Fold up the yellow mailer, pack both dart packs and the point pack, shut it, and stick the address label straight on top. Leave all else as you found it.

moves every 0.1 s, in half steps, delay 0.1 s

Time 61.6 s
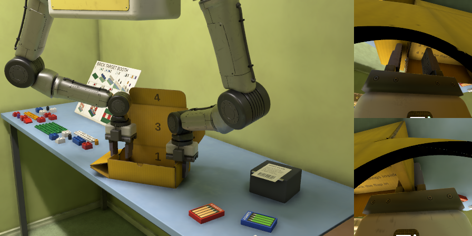C516 R504634556501600499595498467009e540557489 L452626574499600500594501467043e376550575

L500532500502500505500
L504532497505500513500
L501530498505500518500
L498524499505500518490
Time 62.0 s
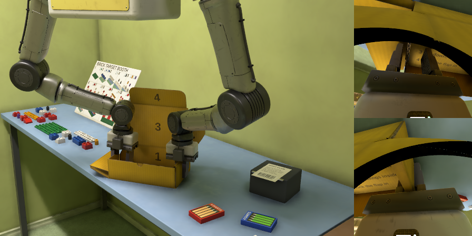C516 R504634556501600499595498467009e540557489 L452633574491600503594510467041e382553573

L493514501505502513500
L492506503503502508489
L489500504503500508500
L492498503503500508493
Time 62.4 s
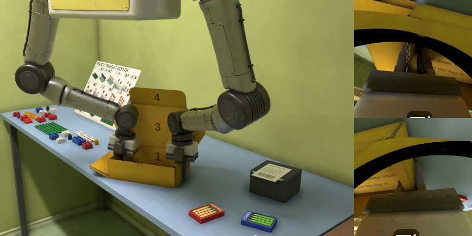C516 R504634556501600499595498467009e540557489 L451634574483598506593518467021e385554572

L489498504502500510500e506500507
L490498502502500510500e505500509
L489498504503500508500
L492498503
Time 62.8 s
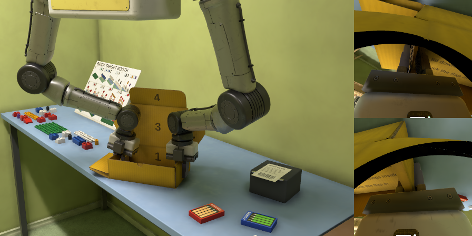C516 R504634556501600499595499467009e540557489 L449634575476597508591525468016e386554574

L495498502501500503500
hold
hold
L501504498500498500503
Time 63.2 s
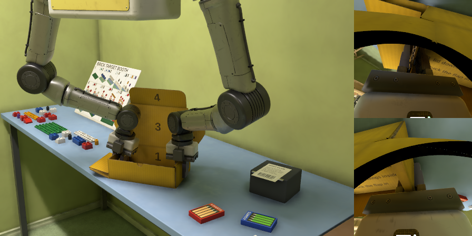C516 R504634556501600499595499467009e540557489 L448633575475597508591526468016e385554574

L501506498
L499510497
L499514497
L499516497
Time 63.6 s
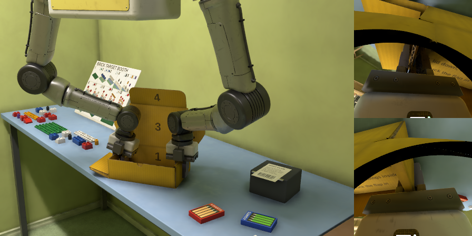C516 R504634556501600499595498467009e540557489 L448635575475597508591526469019e386555573

L501512498
L500514500
L498516499
L498516499
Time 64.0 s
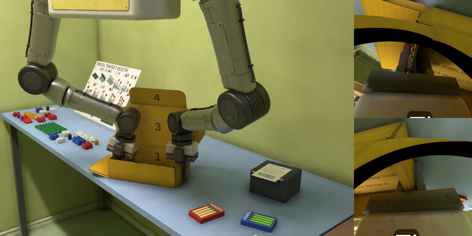C516 R504634556501600499595498467009e540557489 L448636575475597508591526468018e387555573

L498514499
L498506499
L498496499
L498494499
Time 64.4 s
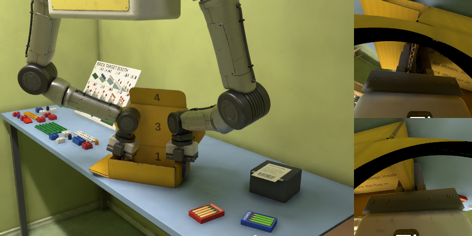C516 R504634556501600499595499467009e540558489 L448635575476597508591526468018e386555573

hold
hold
hold
L507490499497500488500
